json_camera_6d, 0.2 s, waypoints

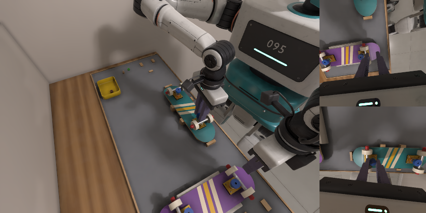R 153 31 599, 2 61 79, -34 -74 58, 22. L 255 162 430, 2 61 79, 90 -36 25, 23. Base. Camera 588, -2 -61 -79
{"right": {"position": [0.153, 0.031, 0.599], "rotation": [-0.940, 0.283, -0.192, -0.341, -0.738, 0.582], "gripper": 0.022}, "left": {"position": [0.255, 0.162, 0.430], "rotation": [-0.434, -0.710, 0.555, 0.901, -0.355, 0.250], "gripper": 0.023}, "base": [0.000, 0.000, 0.000]}

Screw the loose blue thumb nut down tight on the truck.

{"right": {"position": [0.153, 0.031, 0.600], "rotation": [-0.990, -0.096, 0.104, 0.140, -0.785, 0.603], "gripper": 0.000}, "left": {"position": [0.255, 0.162, 0.430], "rotation": [-0.434, -0.710, 0.554, 0.901, -0.355, 0.251], "gripper": 0.023}, "base": [0.000, 0.000, 0.000]}
